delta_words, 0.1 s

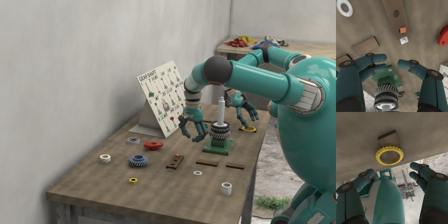R 412 714 2023, 52 82 -26, 56 -9 82, 79, tips 0 -49 145, 12 47 146, -12 47 146. L 121 686 1704, 4 99 10, -73 -4 69, 20, tips 0 20 129, 12 -18 130, -12 -18 130. Camera 766, 1 32 95, 100 -3 0

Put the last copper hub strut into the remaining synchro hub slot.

R right 0 open 1t500500500i500500500m500500500 L left 11 down 2 near 5 tipnear 1 ccw 16t500500500i500500500m500500500
